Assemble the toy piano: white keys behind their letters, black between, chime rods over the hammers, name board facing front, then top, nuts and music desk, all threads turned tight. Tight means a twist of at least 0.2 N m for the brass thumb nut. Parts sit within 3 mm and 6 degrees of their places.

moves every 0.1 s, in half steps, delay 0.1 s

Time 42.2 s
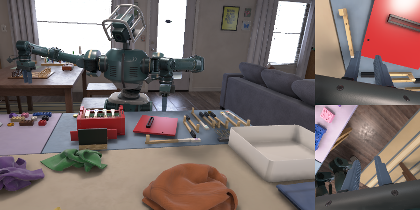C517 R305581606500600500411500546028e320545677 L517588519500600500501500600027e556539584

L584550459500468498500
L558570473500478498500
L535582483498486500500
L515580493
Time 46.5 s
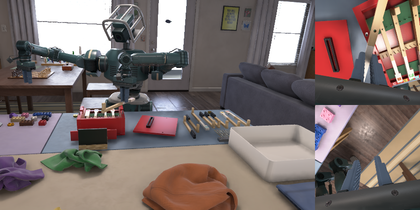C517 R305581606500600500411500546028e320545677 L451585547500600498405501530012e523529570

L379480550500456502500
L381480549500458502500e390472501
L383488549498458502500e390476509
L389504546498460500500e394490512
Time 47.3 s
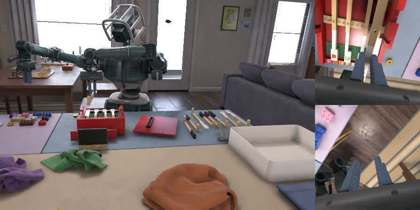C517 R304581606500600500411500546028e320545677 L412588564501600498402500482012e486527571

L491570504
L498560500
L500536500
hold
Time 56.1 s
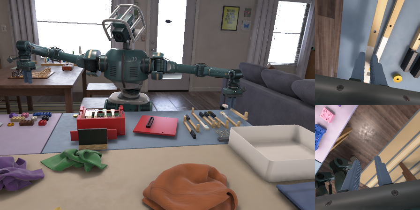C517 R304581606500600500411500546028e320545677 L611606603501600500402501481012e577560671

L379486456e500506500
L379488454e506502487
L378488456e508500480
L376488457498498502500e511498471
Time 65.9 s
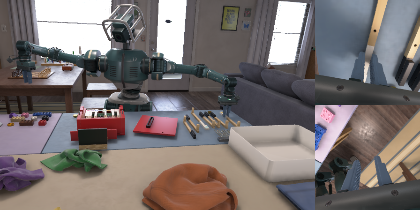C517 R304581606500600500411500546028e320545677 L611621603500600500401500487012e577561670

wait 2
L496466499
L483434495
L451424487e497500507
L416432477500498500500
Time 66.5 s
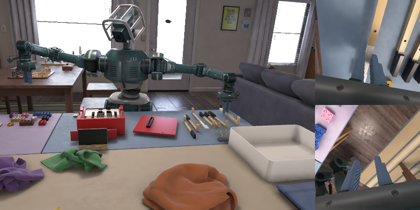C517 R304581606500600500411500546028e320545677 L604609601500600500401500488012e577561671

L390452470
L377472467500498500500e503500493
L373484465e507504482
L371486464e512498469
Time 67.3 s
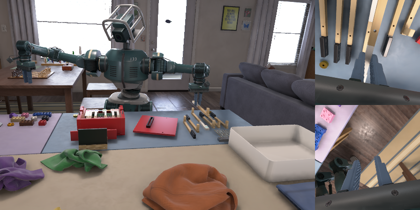C517 R305581606500600500411500546028e320545677 L556600588501600499401501485012e581558659

L368486469e517472397
L368486471500498502500
L368484472
L368484472498498502500
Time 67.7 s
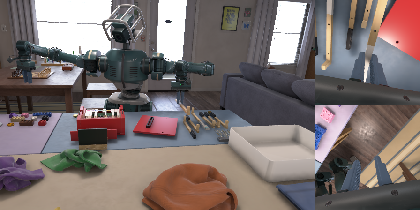C517 R305581606500600500411500546028e320546677 L529597583501600499401501484012e583552634

L369484474e466454354
L367484477e447450351
L367482477500498502500e427450353
L365484477e415454364
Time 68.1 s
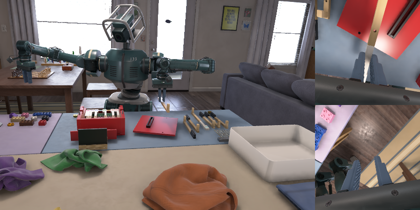C517 R305581606500600500411500546028e320545677 L502593578502600499401501483012e572542604

L365484477498498502500
L366484479498498502500
L364482481
L366482483
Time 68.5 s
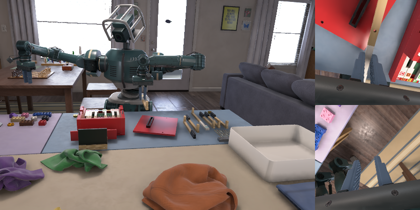C517 R304581606500600500411500546028e320545677 L475590574501600498402501482012e549534580

L366484483500498502500e370470438
L366486483
L371494484498498502500
L381508486
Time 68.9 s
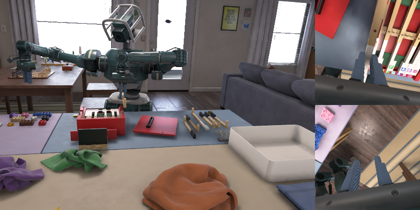C517 R304581606500600500411500546028e320545677 L447587571501600498402501481012e522529570

L410532489
L443554491
L472564493
L489558496
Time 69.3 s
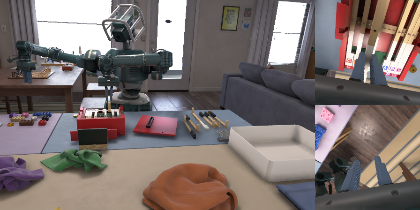C517 R304581606500600500411500546028e320545677 L434597570501600498402500480012e509534567

L498538498
L500514500
hold
hold
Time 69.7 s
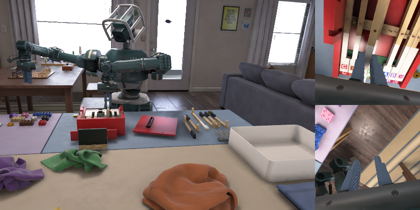C517 R304581606500600500411500546028e320545677 L434602570500600498402500480012e508536566

L500500500502500500500
L500502500504500499500
L500508500
L500516500
L500520500
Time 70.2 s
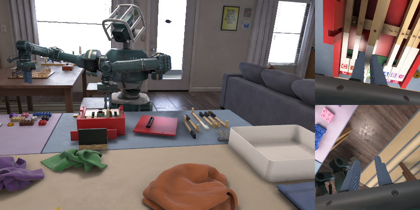C517 R304581606500600500411500546028e320545677 L434603570501600499402501480012e508538566

L500522500500498500500
L500522498
L500522498
L500520500
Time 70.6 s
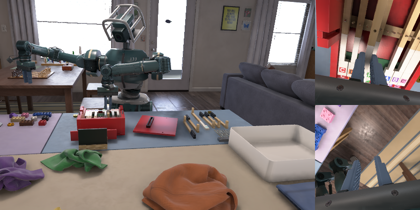C517 R304581606500600500411500546028e320545677 L434607570501600499402501480012e508540565

L500520500
L500518500500502500500
L500518500
hold
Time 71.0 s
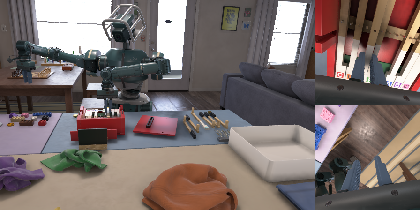C517 R304581606500600500411500546028e320545677 L434611570501600499402501480012e507542565

L500504500
hold
hold
L500500500500500500510
L500500500500500500506
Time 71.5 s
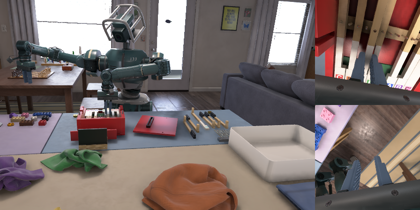C517 R304581606500600500411500546028e320545677 L434612570501600499402501480015e507542565

hold
hold
hold
hold
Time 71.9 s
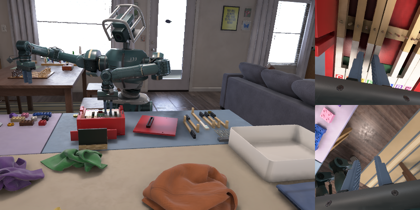C517 R304581606500600500411500546028e320545677 L434612570501600499402501480018e507542565

L500466500
L506430499
L524402499
L551400498500500500509
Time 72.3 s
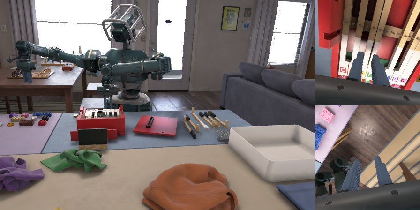C517 R304581606500600500411500546028e320545677 L435600570501600499402500480018e510536566

L587426497
L615466496
L629500495502502500500
L629516493
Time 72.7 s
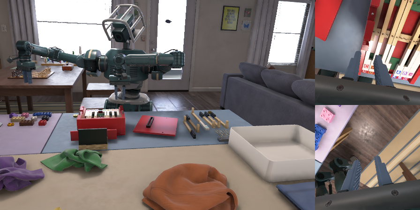C517 R305581606500600500411500546028e320545677 L457591568500600499402500481027e532533572

L629524495e624520560
L633524495
L631522495
L631524495
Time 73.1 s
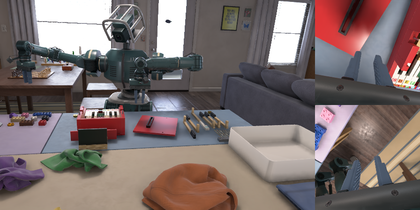C517 R305581606500600500411500546028e320545677 L484595567499600500402499481027e558538586

L631524495
L631522495
L631522495500502498500
L631524495
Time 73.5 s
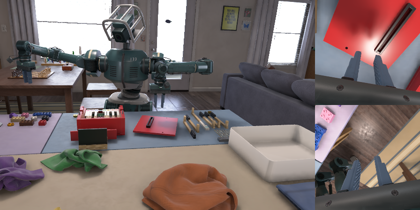C517 R305581606500600500411500546028e320545677 L511600566499600500402499482027e575546607

L633522495
L631522493
L631522495
L631522495
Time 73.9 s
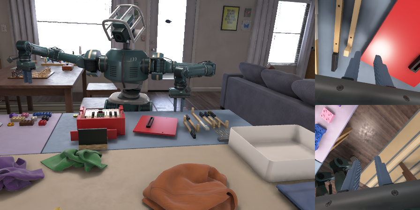C517 R304581606500600500411500546028e320545677 L539605565499600500402499482027e582551627

L629522493
L623520493
L599522495
L571522497500502498500
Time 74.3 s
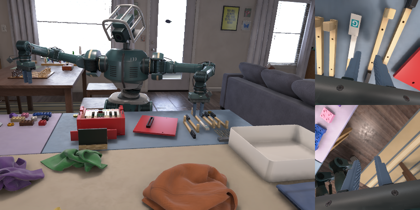C517 R305581606500600500411500546028e320545677 L564609563499600500402499482027e583553637

L536514499
hold
L500500498500500500500
L498500498
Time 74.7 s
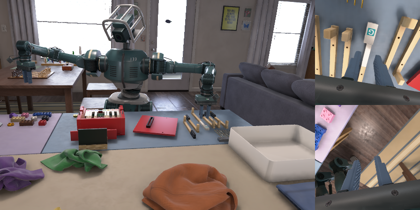C517 R304581606500600500411500546028e320545677 L568611563500600500401500483027e583553637

hold
hold
hold
L496514513
L495530525
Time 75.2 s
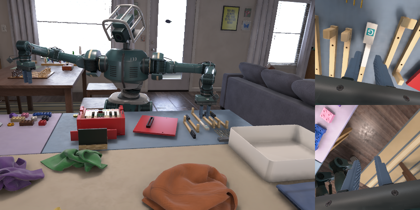C517 R304581606500600500411500546028e320545677 L568611563500600500401500483027e583553638

L495538527
L496536521
L498532513
L499528504
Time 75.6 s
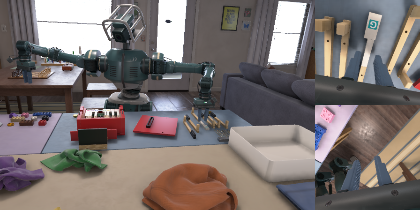C517 R304581606500600500411500546028e320545677 L567619568500600500401500483027e583553642

L500518500
hold
hold
L500500500500500500473
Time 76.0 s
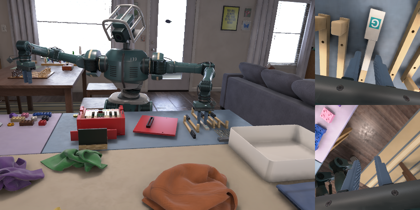C517 R304581606500600500411500546028e320545677 L567622569500600500401500483027e583553641

hold
hold
hold
hold
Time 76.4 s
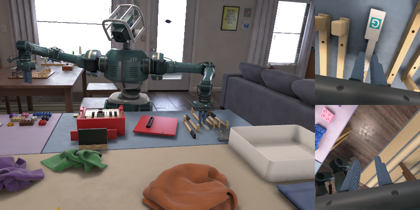C517 R304581606500600500411500546028e320545677 L567622569500600500401500483012e583553641

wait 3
L496466501500502500500
L488434500500506500500
L464414501500522500500
L435416500502540500500
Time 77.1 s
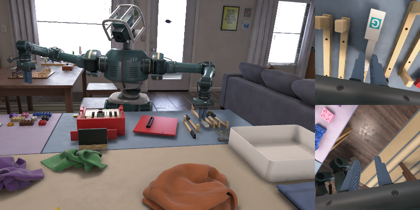C517 R305581606500600500411500546028e320545677 L564611569500600500401500490012e583553642

L412436499502556498500
L398462497500564500500
L394482498500566500500
L391488497500566500500
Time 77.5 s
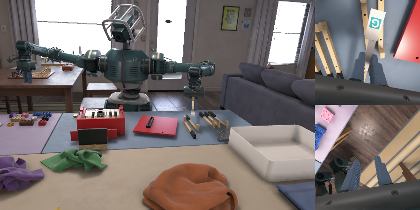C517 R304581606500600500411500546028e320545677 L547601568500600500404500527012e583552633

L391488497502566500500
L391488497502568502500e481488420
L392488499500568502500e476482419
L392488499500566500500
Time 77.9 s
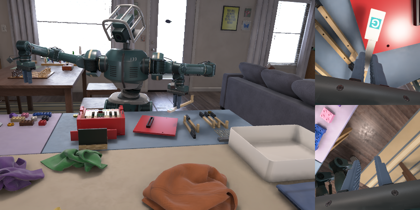C517 R305581606500600500411500546028e320545677 L524599568500600501428500569012e579549617

L392488499500566500500
L392488499500566500500
L392486499500566502500
L394488498500566502500
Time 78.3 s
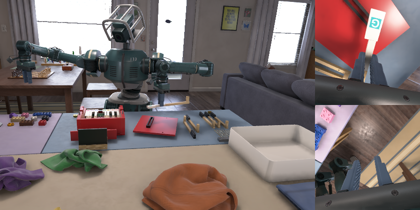C517 R305581606500600500411500546028e320545677 L502596568501600500468500595012e568547597

L391488497500566500500e424482413
L393488496500566500500e413478419
L394486498500566500500e411482428
L394488498500566500500
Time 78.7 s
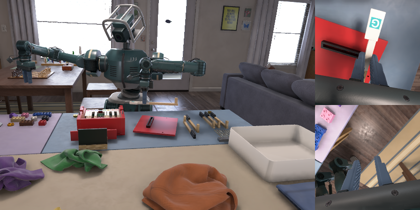C517 R304581606500600500411500546028e320545677 L479594568501600500516499599012e550543579

L394486498500566500500
L394488498500566500500
L392488499500566502500
L392488499498566502500
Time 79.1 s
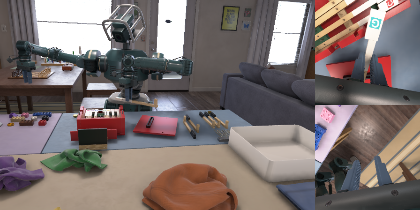C517 R304581606500600500411500546028e320545677 L457591568501600501560499580012e529542569

L392490499498566500500
L396496498500566500500
L406514498500560500500
L420536497500550502500
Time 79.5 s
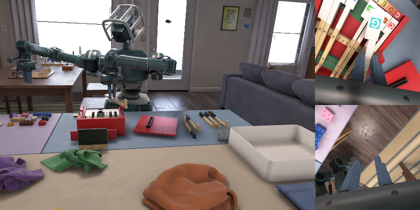C517 R304581606500600500411500546028e320545677 L434590568501600501590499543012e507542565

L444554497500536500500
L467564498498522500500
L484566499498510500500
L494558499500504502500
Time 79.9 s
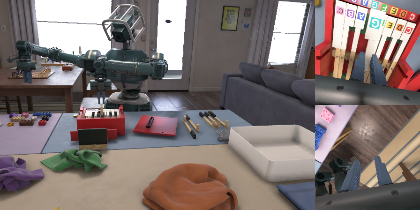C517 R305581606500600500411500546028e320545677 L424603568500600500598500521012e499549565

L500536498
hold
hold
hold
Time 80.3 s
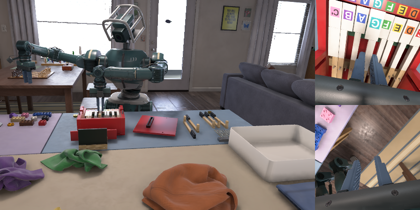C517 R304581606500600500411500546028e320545677 L423608567500600500598500520012e499551565

L500508500
L500518500
L498524500
L498522500498500500500
